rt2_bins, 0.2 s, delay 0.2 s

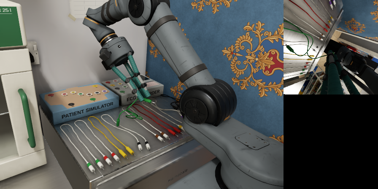R 451 -16 155, -66 -22 -72, -6 -93 35, 13. Camera -55 392 451, 72 -56 -41, -60 -80 5

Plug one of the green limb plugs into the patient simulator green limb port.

0 123 128 116 128 128 128 255
